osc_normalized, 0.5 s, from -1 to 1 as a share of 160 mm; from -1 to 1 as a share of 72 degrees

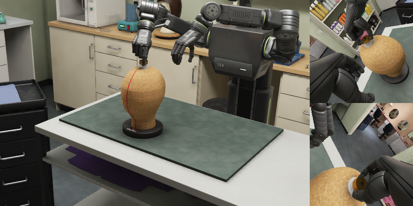R 671 -102 1154, 2 -3 -100, 90 43 1, 14, tips 10 24 105, 14 62 106, 5 38 58, -9 35 52, -18 34 47. L 594 18 1164, 0 0 -100, -87 50 0, 45, tips 13 -10 104, 18 -68 105, 3 -68 106, -11 -69 102, -23 -70 91. Base. Camera 1912 842 1591, -76 -54 -36, -59 81 2

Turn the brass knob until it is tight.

[0.000, 0.000, 0.000, 0.000, 0.000, 0.000, 0.51, -0.046, -0.095, 0.019, 0.011, 0.095, 0.013, 0.000, 0.000, 0.000, 0.000, 0.000, 0.000, 0.000, 0.000, 0.000, 0.000, 0.000, 0.000, 0.000, 0.000, 0.000, -0.12, 0.000, 0.000, 0.000, 0.000, 0.000, 0.000, 0.000, 0.000, 0.000, 0.000, 0.000, 0.000, 0.000, 0.000, 0.000, 0.000, 0.000, 0.000]
